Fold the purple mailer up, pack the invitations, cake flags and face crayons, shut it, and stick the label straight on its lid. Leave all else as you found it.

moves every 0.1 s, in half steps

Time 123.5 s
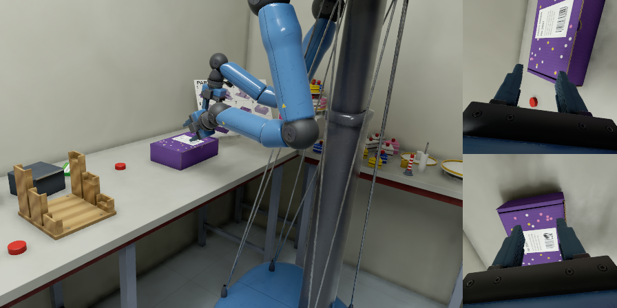C518 R478590642489599508583514445050e555562616 L462593591451550571545585471050e546558492

hold
hold
hold
hold
hold
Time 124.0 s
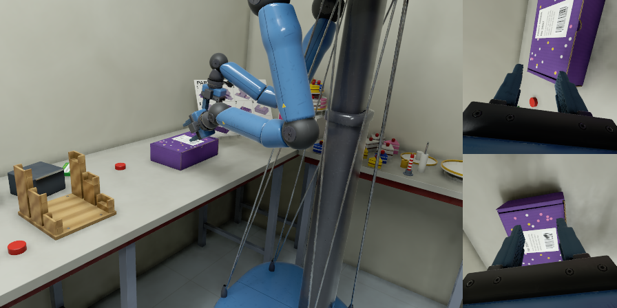C518 R478590642489599508583514445050e556562616 L462593591451550571545585471050e546558492

done
